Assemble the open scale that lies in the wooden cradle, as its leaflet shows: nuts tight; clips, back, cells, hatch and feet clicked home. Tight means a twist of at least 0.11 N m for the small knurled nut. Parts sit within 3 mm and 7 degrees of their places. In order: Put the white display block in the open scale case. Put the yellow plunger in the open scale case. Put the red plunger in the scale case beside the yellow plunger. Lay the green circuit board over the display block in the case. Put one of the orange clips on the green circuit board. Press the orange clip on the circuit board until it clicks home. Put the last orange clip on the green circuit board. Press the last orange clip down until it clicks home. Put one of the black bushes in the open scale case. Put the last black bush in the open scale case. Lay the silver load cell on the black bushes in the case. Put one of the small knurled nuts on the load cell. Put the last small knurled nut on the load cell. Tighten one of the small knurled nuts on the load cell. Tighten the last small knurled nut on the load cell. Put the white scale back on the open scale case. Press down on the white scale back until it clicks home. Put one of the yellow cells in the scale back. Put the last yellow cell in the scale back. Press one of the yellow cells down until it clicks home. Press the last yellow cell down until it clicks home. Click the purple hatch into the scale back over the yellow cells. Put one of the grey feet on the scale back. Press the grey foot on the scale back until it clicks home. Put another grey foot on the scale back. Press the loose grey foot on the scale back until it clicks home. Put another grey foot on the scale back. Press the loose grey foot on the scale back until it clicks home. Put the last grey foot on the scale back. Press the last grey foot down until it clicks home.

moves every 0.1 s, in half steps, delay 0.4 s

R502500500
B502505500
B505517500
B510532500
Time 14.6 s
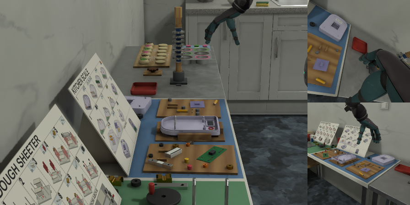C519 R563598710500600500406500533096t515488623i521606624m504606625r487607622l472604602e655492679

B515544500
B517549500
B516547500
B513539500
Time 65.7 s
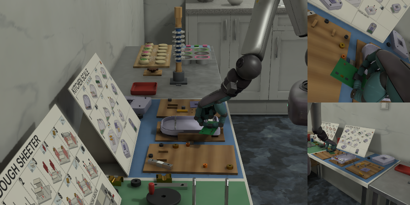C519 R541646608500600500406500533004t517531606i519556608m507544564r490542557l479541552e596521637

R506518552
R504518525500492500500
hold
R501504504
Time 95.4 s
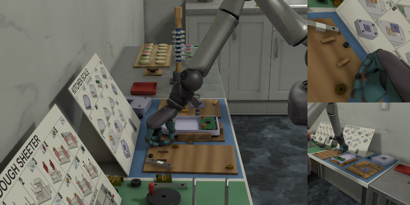C519 R501660601500600499406500465005t517532606i518561607m507544574r490540566l479539559e573538639

hold
Rt500503499i500496499m500500497r500500497l500500497
Rm500500497r500500497
R504496501m500500497l500501498
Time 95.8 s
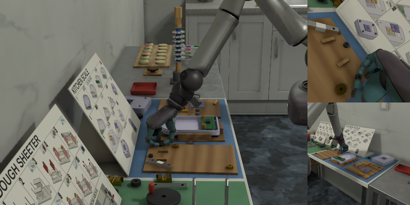C519 R501660601500600499406500465004t517532606i518559608m507544574r490540566l479539559e574538639

R504492503m500500497r500500497l500501498
R504482503t501503499m500500497l500501498
R501464504
R506446513i501496499m500501498r499501499l500501498
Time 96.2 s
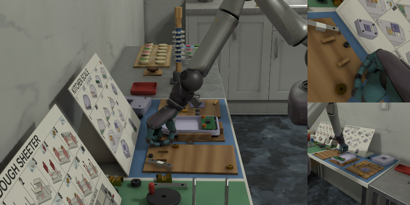C519 R501660601500600500406500465002t517534606i518558607m507544570r491540562l479539556e573538639

R511436532500498502500
R521438560
R528452590499498504500m500500499r500501499
R535470609499498504500
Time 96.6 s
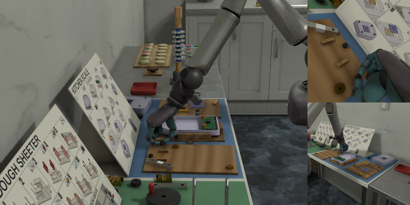C519 R502658601500600500406500465002t518534606i518558607m507544566r491540559l479541553e576536636

R540486620499496504500
R541494622
R540498618497496504500e541504626
R536500605e538508607
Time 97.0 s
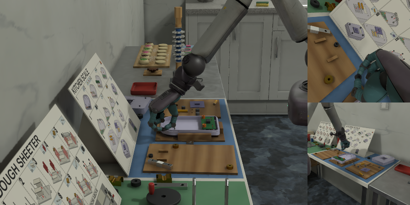C519 R504648609499600499407499464003t518534606i519558608m507545565r490541558l478541552e584529635

R529504588e533510586
R520508562500498502500e521510558
R513512534
R508512515
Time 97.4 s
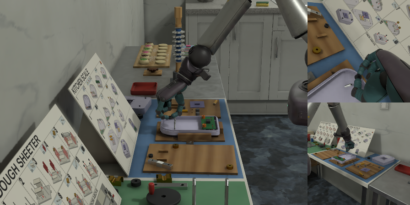C519 R510647629497600499407497463002t518534606i519558608m507545564r490541558l478541552e590527656

hold
hold
hold
hold
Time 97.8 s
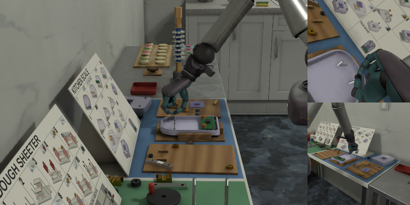C519 R514648641496600498408495462002t518534606i519558608m507545564r490541558l478541552e594529668

R502500502498500500500
R500502502
R500504502
R502506500
R502512500
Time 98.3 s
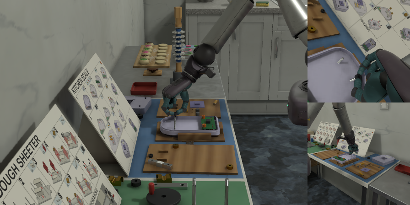C519 R514649641495600498408495461002t518534606i519558608m507545564r490541558l478541552e594530671

R502518500
R502526500
R502530502
R502528500
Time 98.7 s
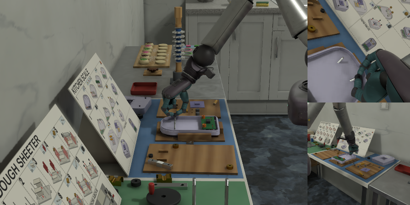C519 R514650641496600498408495462002t518534606i519558608m507545564r490542558l478541552e594531671

R502522500
R502514500
R502506500
hold
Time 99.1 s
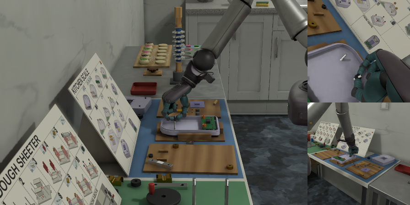C519 R514654641496600498408495461002t518534606i519558608m507545564r490542558l478541552e593536678

hold
Rt500502499i500497498r500501500
Rt500501500i500499500r500501500
Rt500499500i500501500r500499500
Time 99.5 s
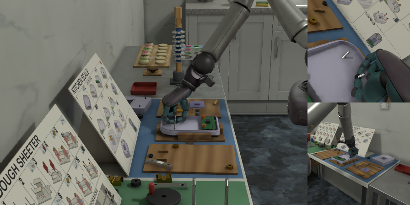C519 R514657642496600498408495462002t518534606i519558608m507545564r490542558l478541552e592541684

Rt500496501i500503500r500499500
R502498500t500494501i500505500
Rt500492500i499508499m500499504r500500503l500500502
Rt499493500m500500506r500500504l500499503
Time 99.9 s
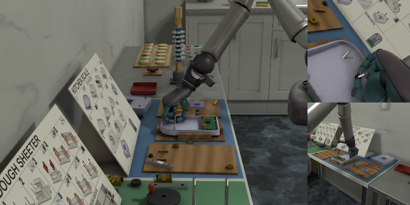C519 R514657641496600498408495461003t518534606i518558608m507545564r490542558l478541552e592541685

Rt499495500i499503500m499500506r500499503l500499503
Rm499500505r500500502l501497504
R502498500t500499500m500499504r500500502l501498503
R502494500r500500502l501499503
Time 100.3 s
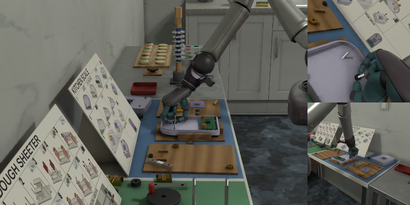C519 R514657641496600497408495461013t518526607i518565608m507544567r490541559l478541553e592540684

R502480498t500501500r500500502
R501464494t500504500m500500501r500500502
R494452475500502500500r500500502l500500501
R486448451500504500500
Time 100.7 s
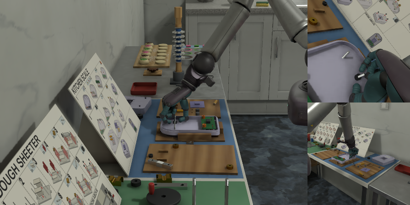C519 R514657641496600498408495461017t517523606i517567608m506543573r490541563l479538557e592540684

R473458417500508498500
R463472391500512498500
R460484382502514498500
R463492387502512498500
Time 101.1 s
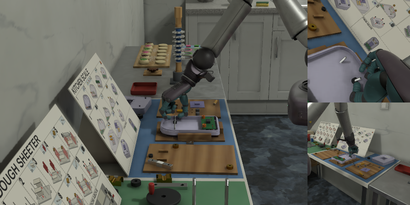C519 R513651639496600498408495462013t517527607i517567608m506543574r490541565l479539559e593534676

R468496394502512498500e479498337
R468496396500510498500e491506326
R468496398500510498500e502516322
R466496393502510498500e509530317
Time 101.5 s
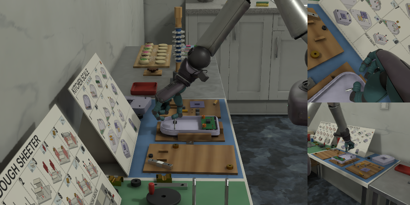C519 R507647622497600498405497468013t517527606i517567608m506543574r490541565l479539559e588528654

R464500385502512498500e518548312
R463508379502514498500e521566319
R465524387502512498500e514578346
R474538411500510500500e504574387
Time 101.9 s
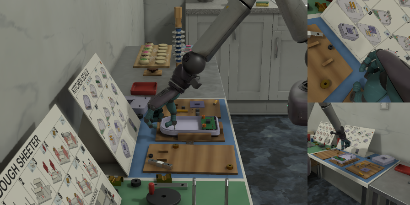C519 R501647605499600499403499474013t517527606i517567608m506543574r490541565l479539559e585528626

R484546445e492558436
R494542475e486536471
R499526492e487520492
Re492508499
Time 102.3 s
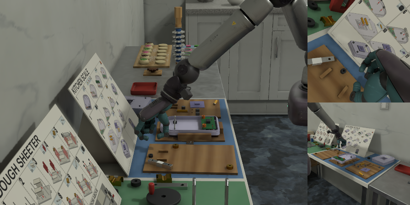C519 R495650586501600500402501480013t517527606i517567608m506543574r490541565l479539559e588538597

hold
hold
hold
hold
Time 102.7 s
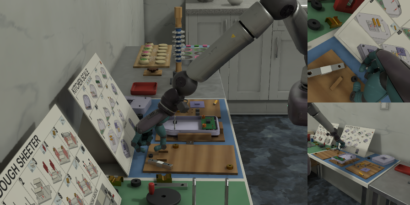C519 R493656581501600500402500482013t517527606i517567608m506543574r490541565l479539559e586545589

R502498502
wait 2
R504508503502500500500e493504503
R504518503e487508506
R504522503e485510508
R502520502e487508506
Re491506503
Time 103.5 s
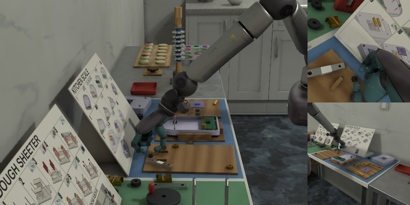C519 R493656581500600500402500482013t517527606i517567608m506543574r490541565l479539559e586545589

hold
hold
hold
R502500498t501503500i501495500
